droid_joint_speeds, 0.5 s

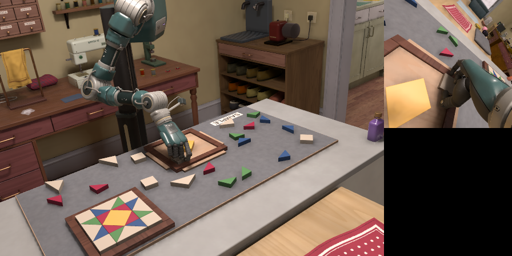R joints -33 13 34 117 15 -59 21, 277 -443 27, 0 1 -100, 76 -66 0, 29, tips 16 17 107, 17 77 108, 6 44 67, -9 41 60, -21 40 54. Torso joints 895. Base. Camera 631 -1502 664, -25 87 -42, 97 23 -9

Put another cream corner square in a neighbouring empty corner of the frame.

[-0.03, 0.04, 0.06, 0.04, 0.07, -0.04, -0.01, 0.67, -0.002, -0.004, 0.004, -0.003, 0.004, 0.004, 0.000, 0.000, 0.009, -0.001, 0.000, 0.006, -0.001, 0.000, 0.007, 0.000, 0.000, 0.000, 0.000]
